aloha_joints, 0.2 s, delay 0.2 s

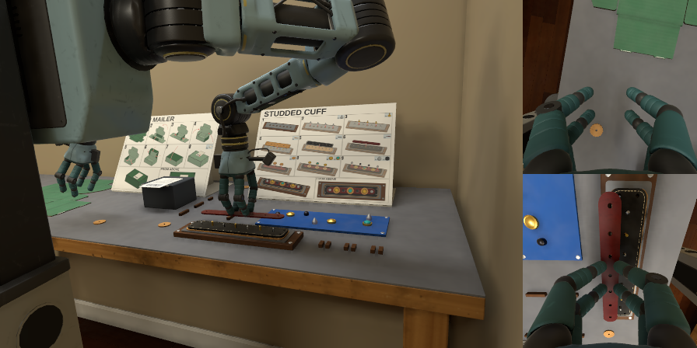R joints 87 58 -115 132 -110 72 80, 326 -181 61, 0 -1 -100, -100 3 0, 8, tips 19 -12 131, 19 13 131, -19 13 131, -19 -12 131. L joints 83 71 -105 129 -114 93 68, 344 323 92, -4 34 -94, 99 12 0, 43, tips 19 30 131, 19 -30 131, -19 -30 131, -19 30 131. Torso joints 721. Base. Camera -368 -504 293, 91 35 -20, 35 -94 -6
[1.448, 1.239, -1.834, 2.249, -1.982, 1.631, 1.184, 0.38, 0.019, 0.030, 0.131, 0.019, -0.030, 0.131, -0.019, -0.030, 0.131, -0.019, 0.030, 0.131, 1.523, 1.006, -2.003, 2.305, -1.925, 1.250, 1.399, 0.07, 0.019, -0.012, 0.131, 0.019, 0.013, 0.131, -0.019, 0.013, 0.131, -0.019, -0.012, 0.131, 0.721, 0.000, 0.000, 0.000]

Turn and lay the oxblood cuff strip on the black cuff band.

[1.447, 1.239, -1.834, 2.249, -1.982, 1.631, 1.183, 0.39, 0.019, 0.030, 0.131, 0.019, -0.030, 0.131, -0.019, -0.030, 0.131, -0.019, 0.030, 0.131, 1.501, 0.986, -2.005, 2.288, -1.943, 1.234, 1.428, 0.00, 0.019, -0.003, 0.127, 0.019, -0.001, 0.125, -0.019, -0.001, 0.126, -0.019, 0.001, 0.125, 0.721, 0.000, 0.000, 0.000]
